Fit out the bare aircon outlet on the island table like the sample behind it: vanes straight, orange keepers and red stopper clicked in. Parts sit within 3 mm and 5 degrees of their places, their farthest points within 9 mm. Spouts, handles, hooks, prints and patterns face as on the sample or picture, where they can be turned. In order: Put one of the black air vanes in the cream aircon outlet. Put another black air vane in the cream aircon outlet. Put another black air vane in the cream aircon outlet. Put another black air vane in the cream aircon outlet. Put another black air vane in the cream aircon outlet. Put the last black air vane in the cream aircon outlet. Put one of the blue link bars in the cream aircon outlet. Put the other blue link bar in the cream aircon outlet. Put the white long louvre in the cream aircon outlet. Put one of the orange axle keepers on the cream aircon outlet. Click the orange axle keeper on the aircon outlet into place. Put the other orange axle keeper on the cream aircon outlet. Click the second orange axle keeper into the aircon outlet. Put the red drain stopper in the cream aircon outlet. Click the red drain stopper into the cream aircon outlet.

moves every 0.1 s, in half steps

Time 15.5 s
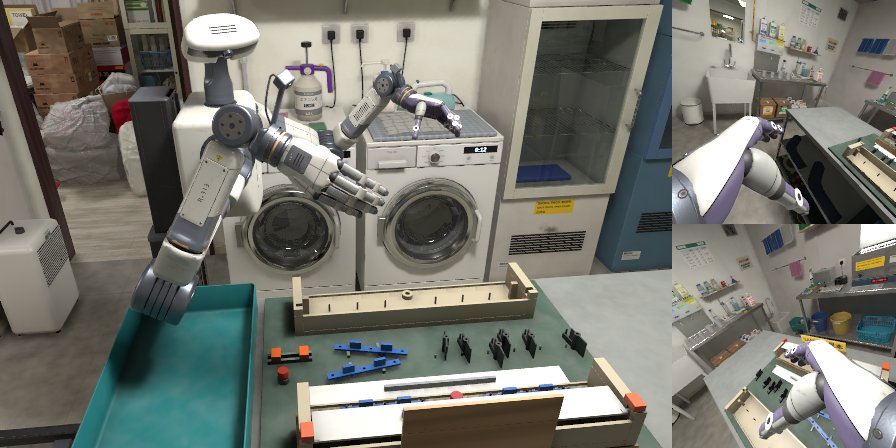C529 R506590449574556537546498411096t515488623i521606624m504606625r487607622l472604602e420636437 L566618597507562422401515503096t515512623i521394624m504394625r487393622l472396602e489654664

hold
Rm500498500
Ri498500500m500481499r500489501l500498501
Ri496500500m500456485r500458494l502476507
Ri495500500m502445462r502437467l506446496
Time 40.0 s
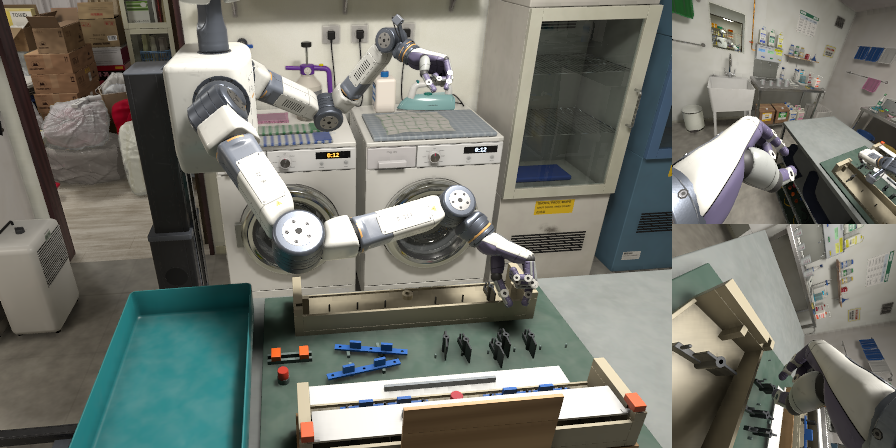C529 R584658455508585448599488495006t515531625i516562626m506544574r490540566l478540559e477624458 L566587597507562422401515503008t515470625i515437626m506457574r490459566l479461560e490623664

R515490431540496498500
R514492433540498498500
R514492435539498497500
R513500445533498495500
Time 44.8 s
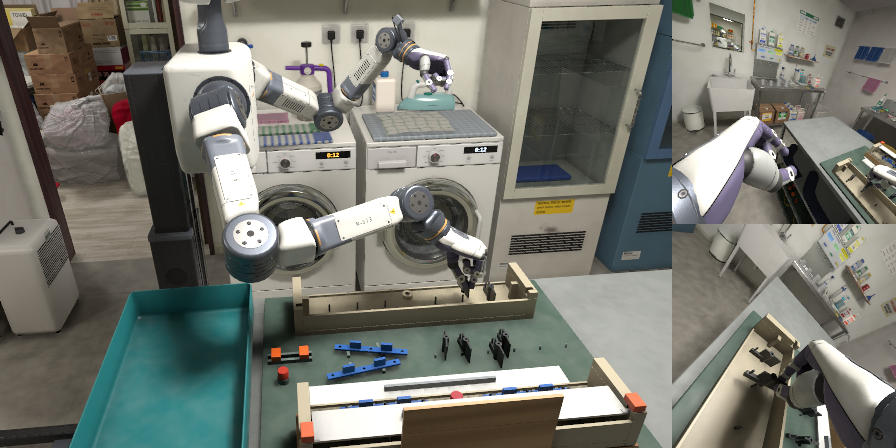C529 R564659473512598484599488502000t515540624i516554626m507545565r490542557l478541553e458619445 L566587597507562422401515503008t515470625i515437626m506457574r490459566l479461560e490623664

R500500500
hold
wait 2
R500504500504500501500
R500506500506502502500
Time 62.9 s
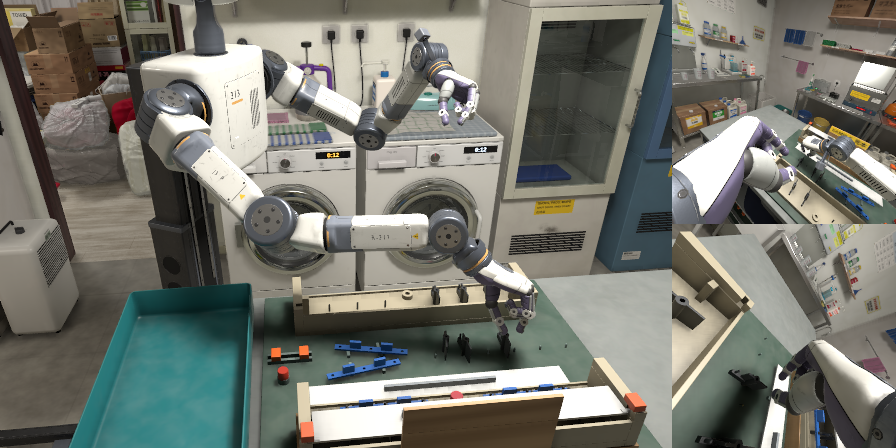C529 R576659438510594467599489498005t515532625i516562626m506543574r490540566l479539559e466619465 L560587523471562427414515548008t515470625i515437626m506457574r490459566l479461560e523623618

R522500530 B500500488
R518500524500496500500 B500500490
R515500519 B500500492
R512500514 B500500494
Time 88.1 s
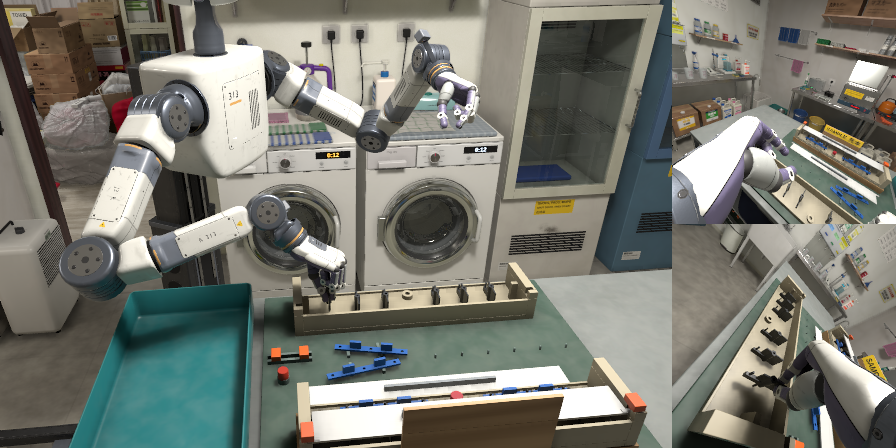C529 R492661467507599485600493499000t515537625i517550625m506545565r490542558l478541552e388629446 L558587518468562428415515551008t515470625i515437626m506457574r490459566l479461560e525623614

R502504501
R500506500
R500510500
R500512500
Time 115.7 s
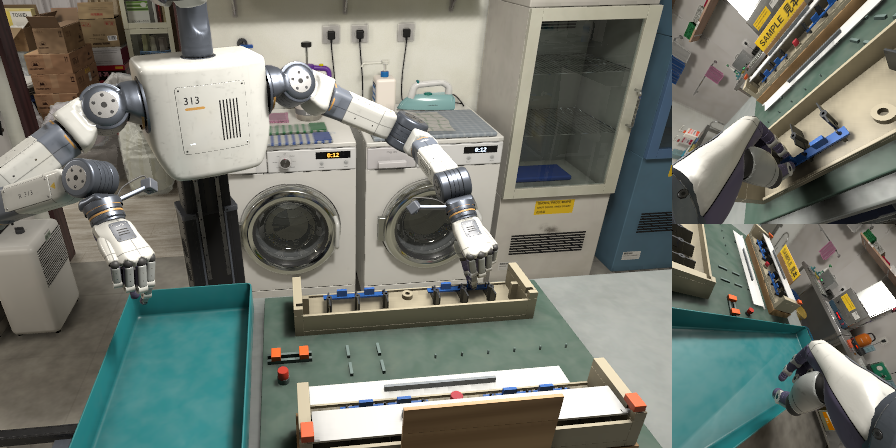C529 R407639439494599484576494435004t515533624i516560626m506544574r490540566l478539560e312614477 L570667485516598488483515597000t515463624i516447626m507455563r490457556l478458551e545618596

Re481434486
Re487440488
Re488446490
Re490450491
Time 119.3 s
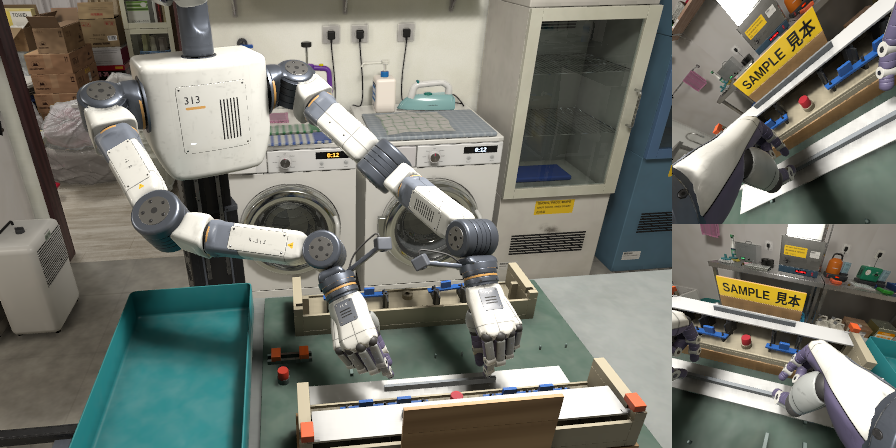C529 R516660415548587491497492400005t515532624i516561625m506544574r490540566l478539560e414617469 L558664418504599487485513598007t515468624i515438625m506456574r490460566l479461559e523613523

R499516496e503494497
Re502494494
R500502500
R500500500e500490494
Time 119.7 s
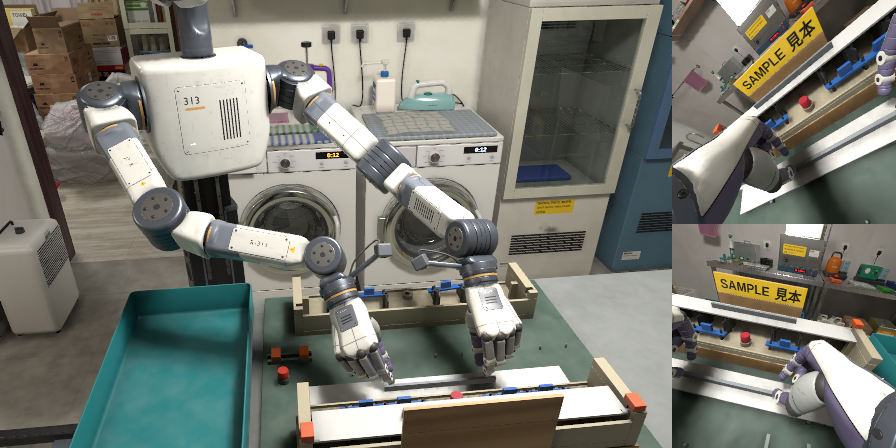C529 R517663414549587491496491400005t515532624i516561625m506544574r490540566l478539560e414616468 L558664418505599487485513598007t515468624i515438625m506456574r490460566l479461559e523613523

hold
hold
hold
hold
R500490500 L501490504
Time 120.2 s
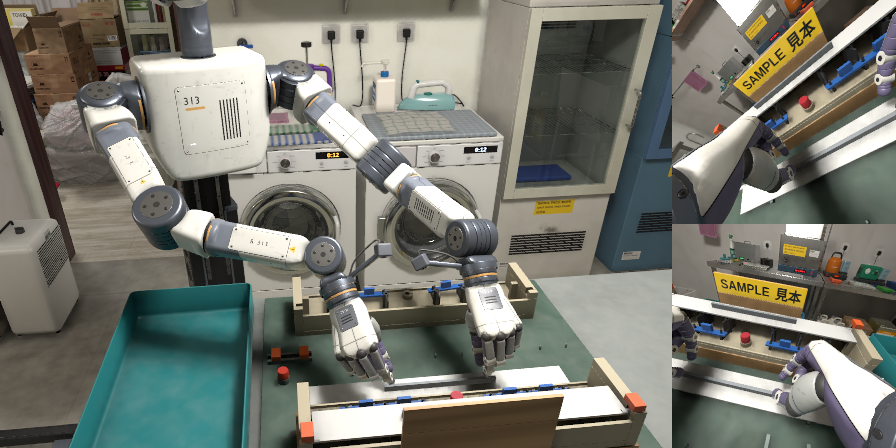C529 R517663414549587491496491400005t515532624i516561625m506544574r490540566l478539560e414615467 L558664418505599487485513598007t515468624i515438625m506456574r490460566l479461559e523613523

R500476500e495482488 L501482511
R500450500e493460475 L505474533
R499434504499498502500e490450470 L510476557499500498500
R493430515496490507500 L517480589500500494500
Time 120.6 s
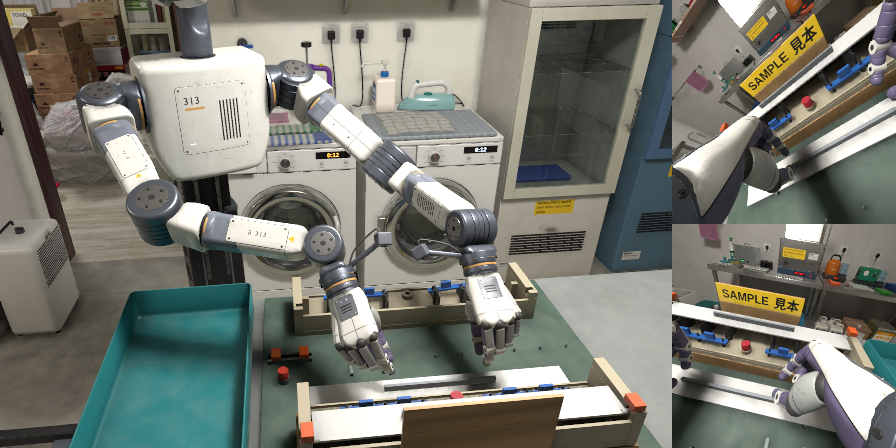C529 R517656414549587490496491400005t515532624i516561625m506544574r490540566l478539560e413609464 L559660423505599487485514598007t515468624i515438625m506456574r490460566l479461559e528617531

R485442529492480514500 L519484608500500494500
R478460539486470519500 L520488621500502494500e560528631
R475472542485466521500 L517488622498502493500
R474482544485466521500 L517490622500502494500
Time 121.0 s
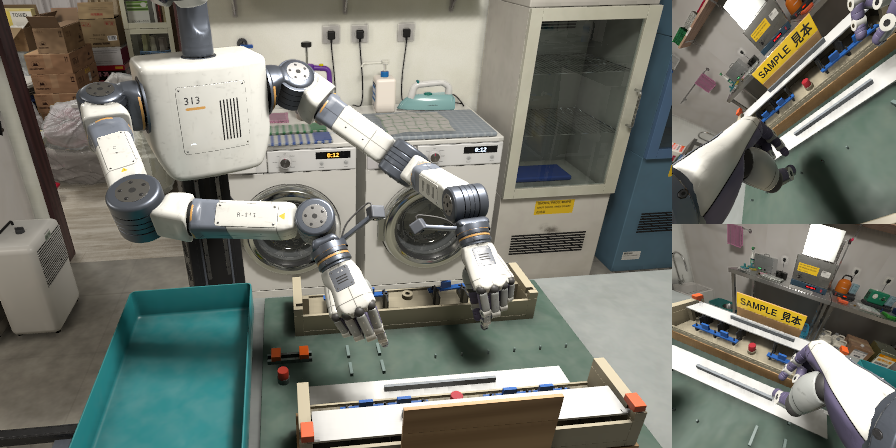C529 R513647421541591491514484402005t515532624i516561625m506544574r490540566l478539560e406605458 L563657444510598486486515598007t515468624i515438625m506456574r490460566l479461559e539623554

R476484545485466523500 L520488621499500496500
R476484545483466522500e467476479 L521488622499500496500
R475484547485464523500e467472479 L521488622498502493500
R475482547485466521500e470470481 L521490615500502494500
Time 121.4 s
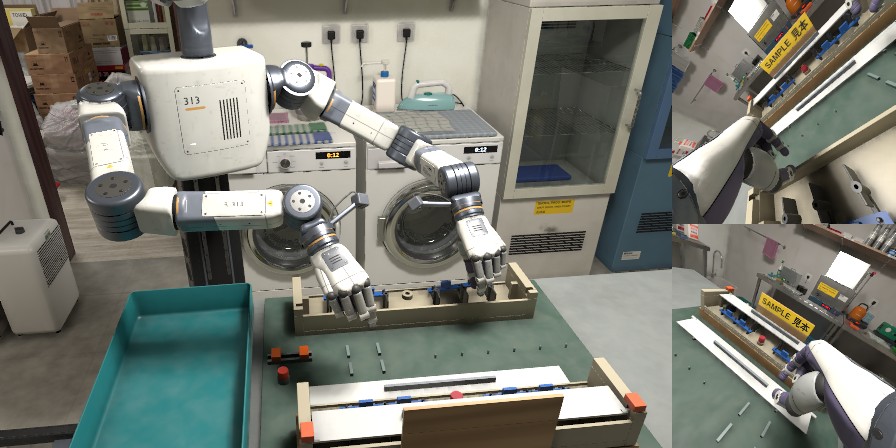C529 R508644429530595489537478410005t515532624i516561625m506544574r490540566l478539560e400602454 L566655467515598485487517598007t515468624i515438625m506456574r490460566l479461559e545621579

R475482547485464523500 L518492606500502494500
R475484547485464523500 L514506584
R474484544485466523500 L509520559501500498500
R473484546485466523500 L505530531
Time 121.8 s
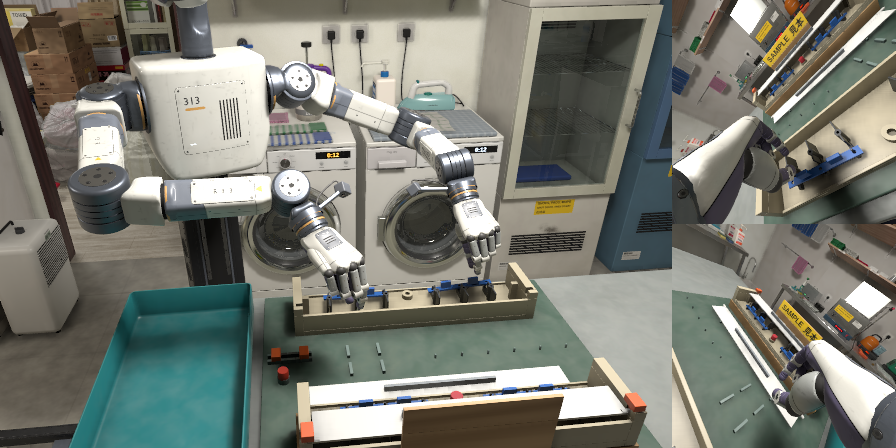C529 R502641438519597485560476424005t515532624i516561625m506544574r490540566l478539560e395597451 L569655484518597485488518598007t515468624i515438625m506456574r490460566l479461559e547614596

R474484544485466523500 L503528511500500500500
R475484547485464523500e482464490 L502520501
R475484547485466521500e484462491
R475482547485466521500e488460492
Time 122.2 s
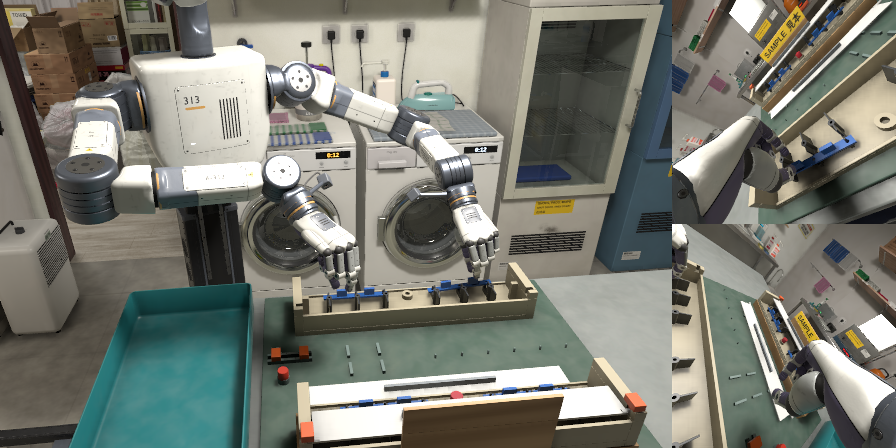C529 R497638446510597478578478442005t515532624i516561625m506544574r490540566l478539560e392590450 L570659485518597485488518598007t515468624i515438625m506456574r490460566l479461559e546614598

R475486547485466521500
R477484541486470519500
R481488534488474517500
R487492523492482512500
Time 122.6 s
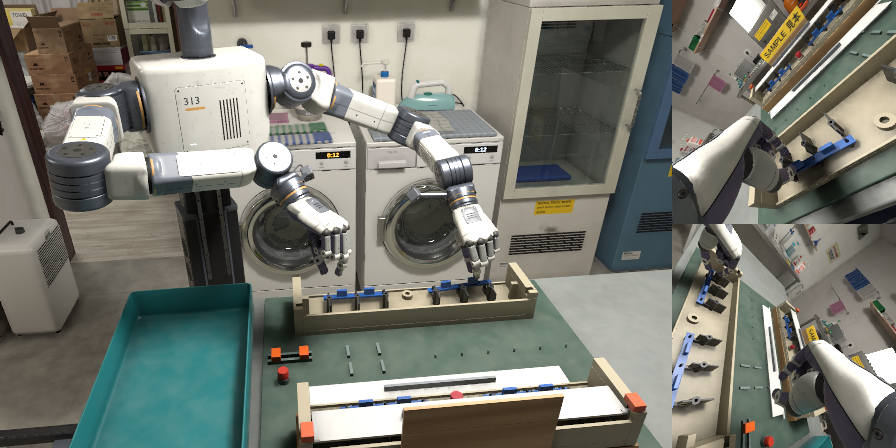C529 R492635454504595470590484460005t515532624i516561625m506544574r490540566l478539560e390585449 L570659485518597485488518598007t515468624i515438625m506456574r490460566l479461559e546614598

R492496514496488507500
R495498509499494504500
hold
hold
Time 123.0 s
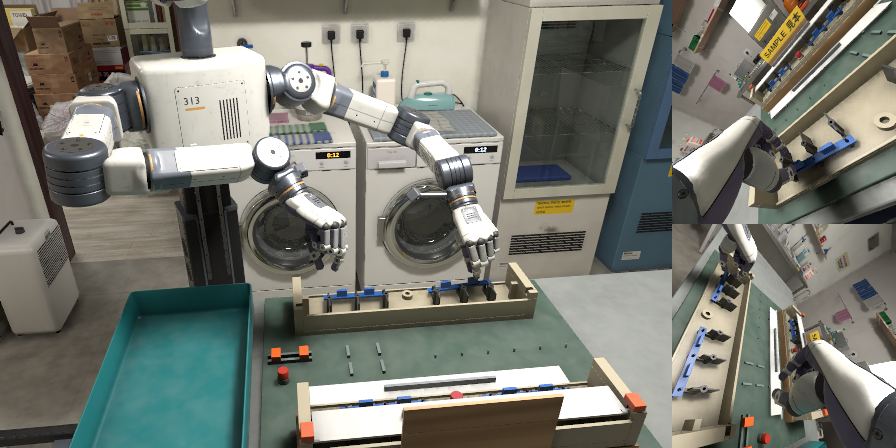C529 R491634456502595468593487466005t515532624i516561625m506544574r490540566l478539560e390583448 L570659485518597485488518598007t515468624i515438625m506456574r490460566l479461559e546614598

hold
hold
L502508501
L502518499
L504528499
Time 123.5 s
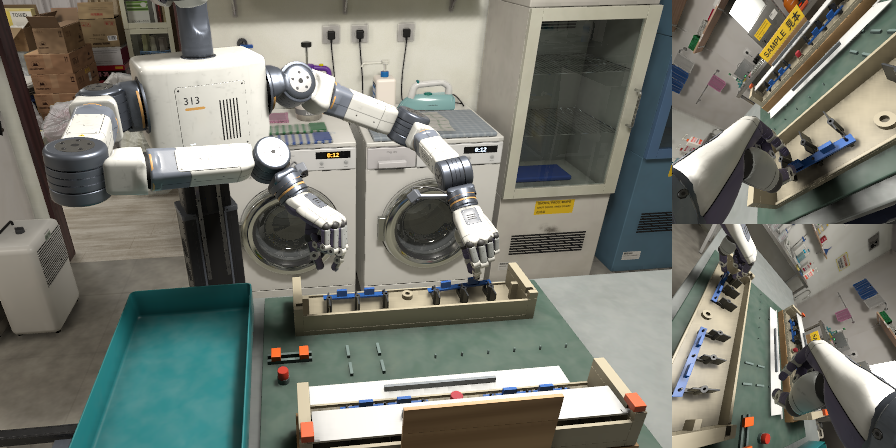C529 R491634456502595468593487466005t515532624i516561625m506544574r490540566l478539560e390583448 L570660485518597485488518598007t515468624i515438625m506456574r490460566l479461559e546615597

L502532499
L502530501
L500524500
L500514500
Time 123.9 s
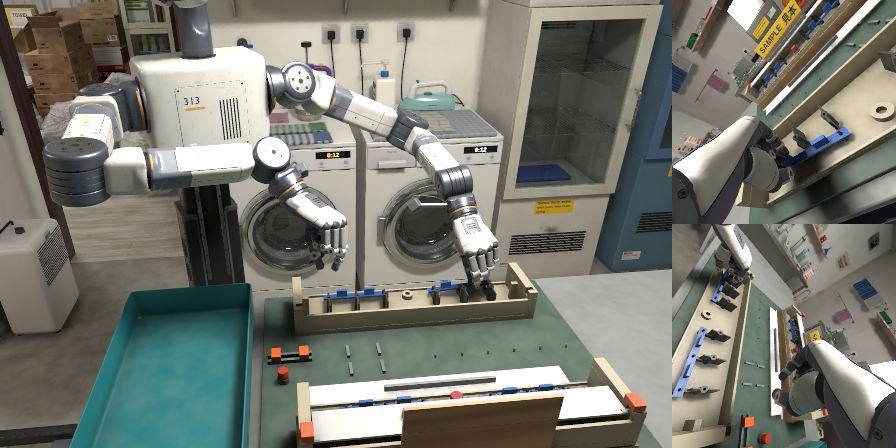C529 R491634456502595468593487466005t515532624i516561625m506544574r490540566l478539560e390583448 L570665485518597485488517598007t515468624i515438625m506456574r490460566l479461559e545617597

hold
hold
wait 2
Lt500496500i500505500
hold
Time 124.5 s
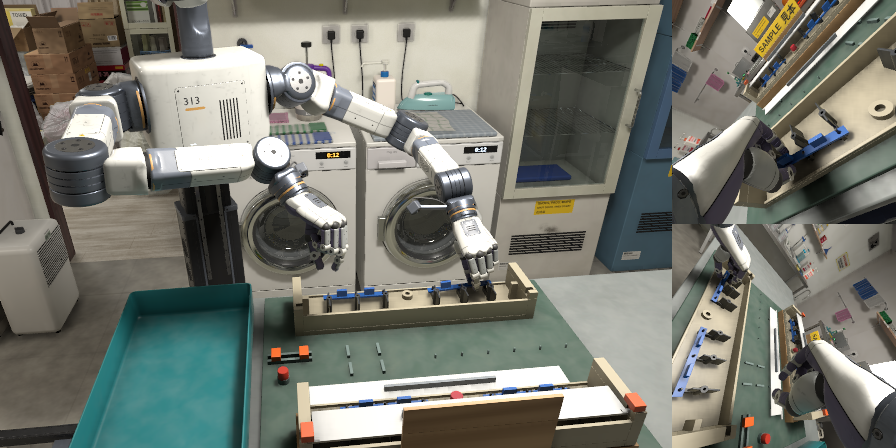C529 R491634456502595468593487466005t515532624i516561625m506544574r490540566l478539560e390583448 L570666485518597485488518598005t515468624i515439626m506456574r490460566l479461559e545618597

Lt500496500i501505500
Lt500499500i500502500
Lt501495498i501506498m500500499r500500499l500500499
Lt501491497i501510496m500500497r500500497l500500497
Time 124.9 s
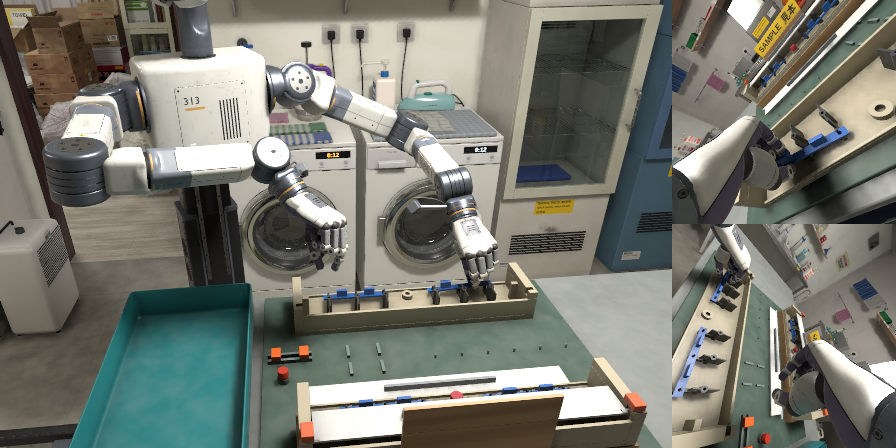C529 R491634456502595468593487466005t515532624i516561625m506544574r490540566l478539560e390583448 L570666485518597485488518598003t515466624i516441626m506456574r490460566l479461559e545618597

Lt501489497i502511496
L499500502500496500500t501488496m500500497r500500497l501499497
L499500504502494501500m500500497r500500497l501499498
L499500504502494499500t501489497m500500497l501499498
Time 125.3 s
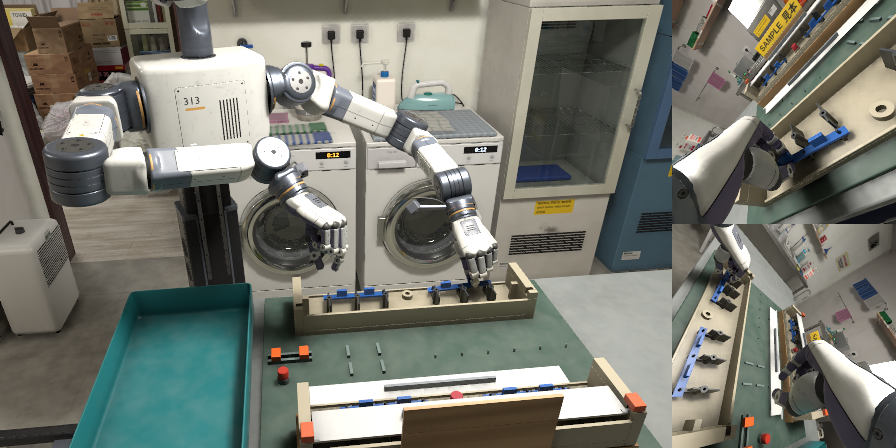C529 R491634456502595468593487466005t515532624i516561625m506544574r490540566l478539560e390583448 L570666485518597485486517598000t515464624i516443625m507456570r490460562l479460555e545618597

L499502504500496500500t501491498m500500497r500500497l500500498
L499502502500498500500
L499502502500498500500t502491497i502510496m500500497r500499497l500500498
hold
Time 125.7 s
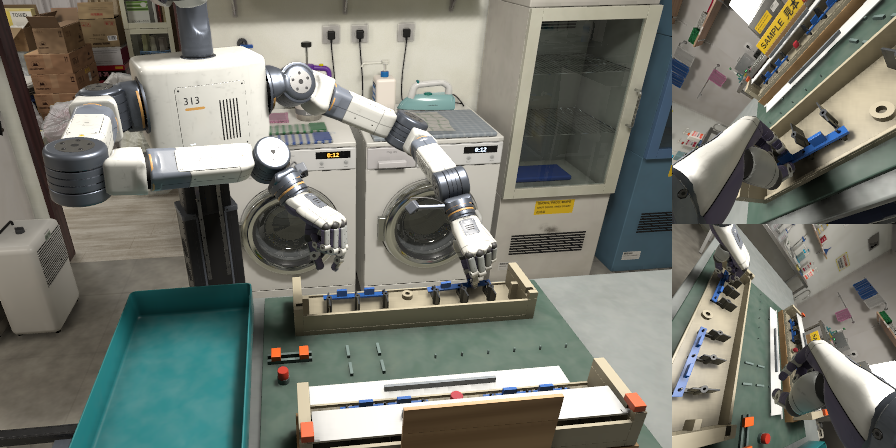C529 R491634456502595468593487466005t515532624i516561625m506544574r490540566l478539560e390583448 L570666486518597486484517597000t515464624i516443625m507456567r490460559l479460553e545618597

Lm500500497r500499498l500499498
hold
L500500500
Lt501490497i501509497m500499498r499499499l500499499
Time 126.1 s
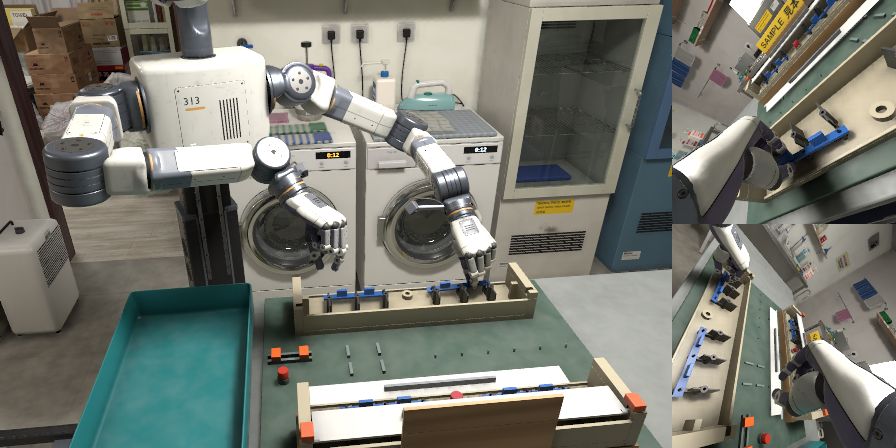C529 R491634456502595468593487466005t515532624i516561625m506544574r490540566l478539560e390583448 L570666486519597486484517597000t515465624i517443625m507456564r490459557l478459551e545618597

hold
Lt501493498i501507498m500500499
R501502496501502498500 Lt500498499i500503499m500501501r501500500
R505504491503506497500 L500498500t500501500i500499500r501501501l500501501
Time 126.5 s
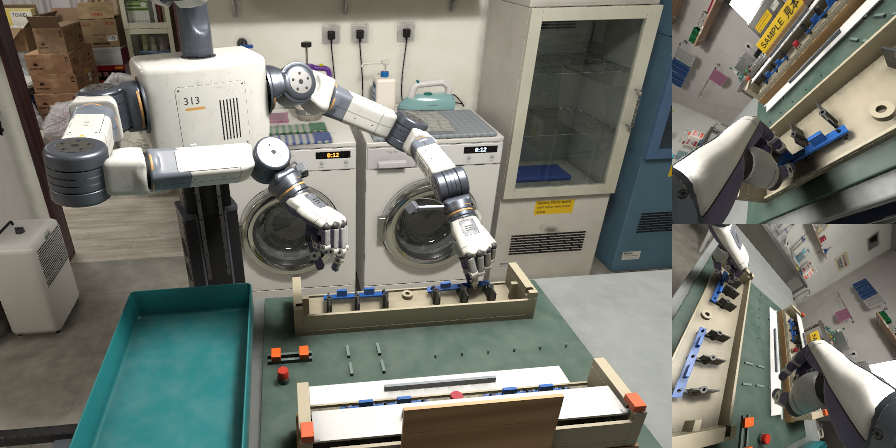C529 R491635455502595468593486465005t515532624i516561625m506544574r490540566l478539560e390583448 L570667486519597486484517597001t515465624i517443625m507456563r490458556l478458551e545618597

R509510484506512494500 L500490500t500502500i500498500
R513512477507518490500 L501478498
R519518466511526485500 L500458492
R523520459512530481500e507530504 L497444482t500501500i499498500m500499504r500501502l500500502
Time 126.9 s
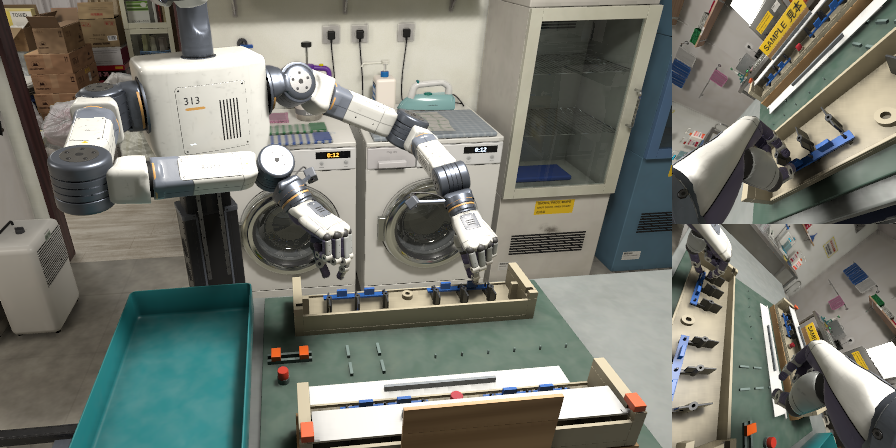C529 R494637451505596474586482452005t515532624i516561625m506544574r490540566l478539560e391587449 L570661485519597486484517597003t515467624i517441625m507456564r491459557l478459552e545617597

R524524455515532479500e511530505 L491450453499500504500t500502500i499498500m500501504r500501506l501500503
R524524455515532479500 L485468424500502506500i499498500m500501508l501501503
R525524453515534479500 L481488398500502506500l501502504
R525524453515534479500 L483496386500502506500m499500505r500500502
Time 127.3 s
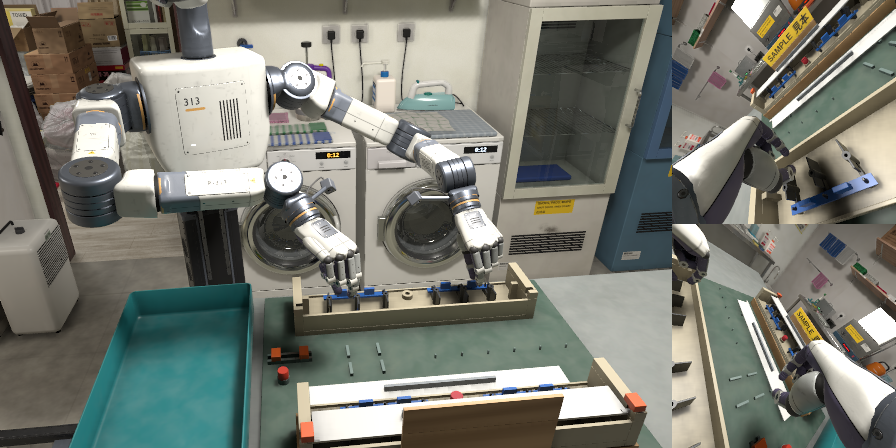C529 R499642443513597481571477434005t515532624i516561625m506544574r490540566l478539560e393593450 L567656471515598486484517597006t515468624i516438625m507457572r491460563l479461556e545620585

R524524455513534479500 L480500381500502506500r500500502l501501503
R522524456513532479500 L480500381500502506500m500500502l500500502
R524524457513532477500 L478498380500502506500r499500502l500500502
R522524455515532479500 L479500383500500506500
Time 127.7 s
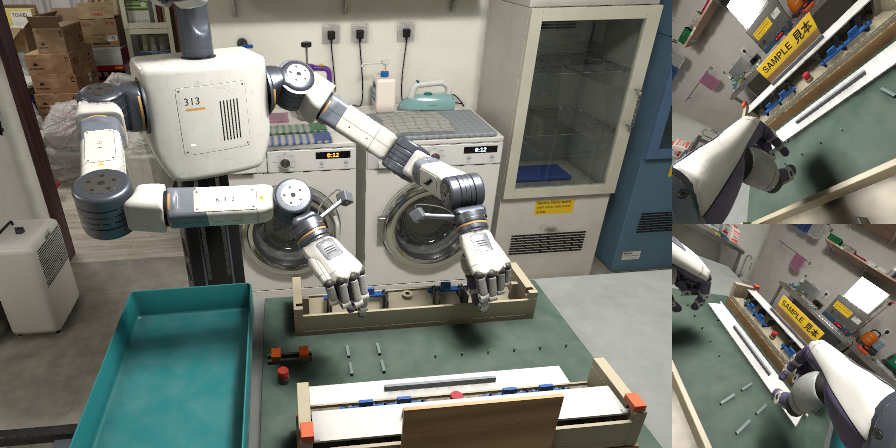C529 R504646435523596486552476418005t515532624i516561625m506544574r490540566l478539560e396600452 L563656449510599486485515598006t515468624i516438625m506457574r490460565l479461559e541624561

R524524457515534479500e524528518 L479500383500500506500
R525524458515534479500e530522519 L479502383500502506500
R525524458513534479500 L482500388498502506500
R524524457513532479500 L482504400498500506500
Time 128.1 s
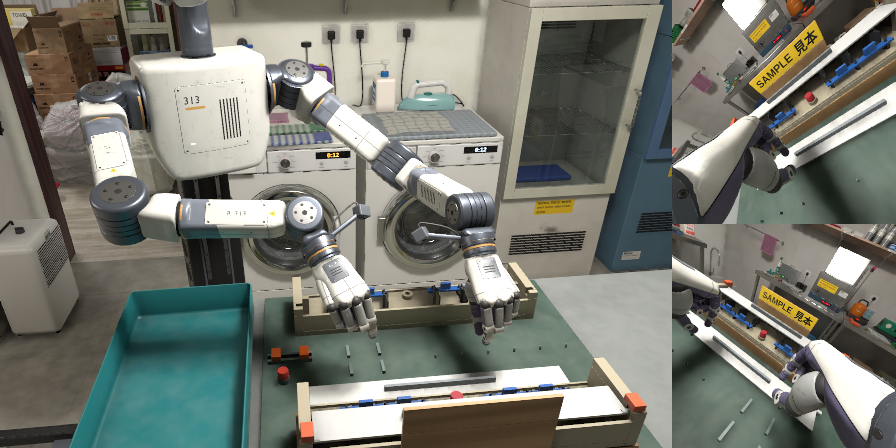C529 R509651427533594489530479407005t515532624i516561625m506544574r490540566l478539560e401605456 L560656427505599486485514598006t515468624i516438625m507457574r490460566l479461559e532619538

R524522457513532479500 L487520425499500504500
R524524457515532479500 L492538451
R523524459515532479500 L498544479
R524526463512532481500 L500534492
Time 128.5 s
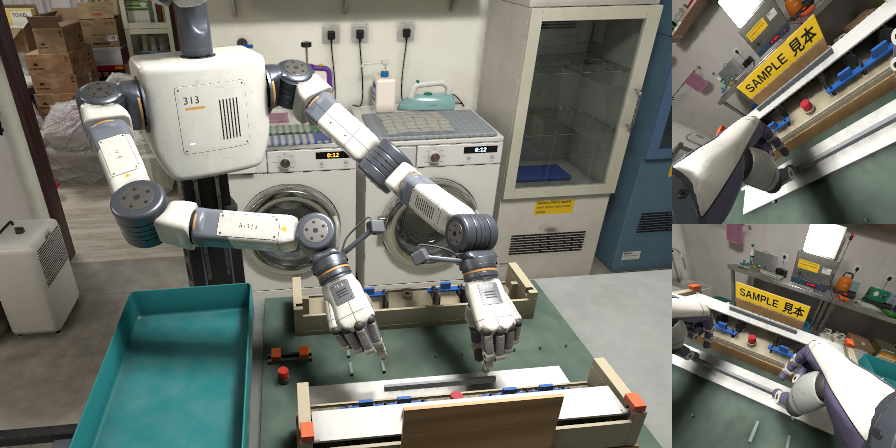C529 R514655418543590491507486401005t515532624i516561625m506544574r490540566l478539560e408609461 L558662418504599486485514598006t515468624i516438625m507457574r490460566l479461559e524614525

R518532470509526484500e537502522 L502520499
R513538479507518490500e530496518
R506536487e519498512
R504528495501504498500e511506512
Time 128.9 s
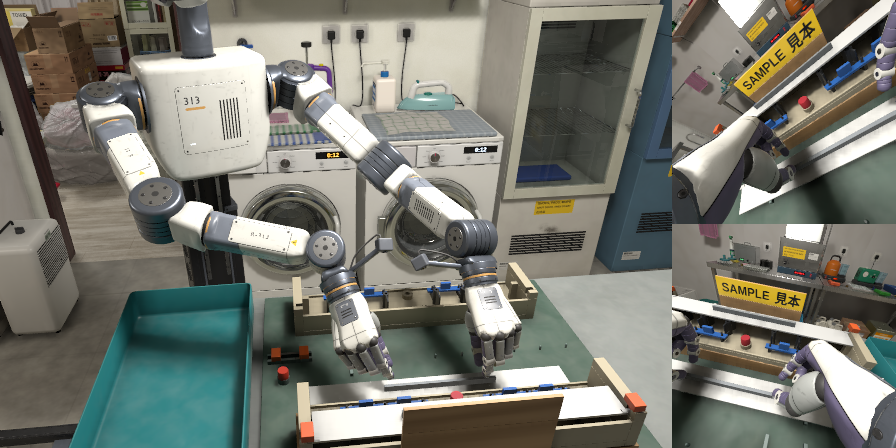C529 R516662415548587489496490401005t515532624i516561625m506544574r490540566l478539560e414610465 L558664418504599486485515598006t515468624i516438625m507457574r490460566l479461559e523614524

R500516500e503506505
R500508500e499502502
hold
hold
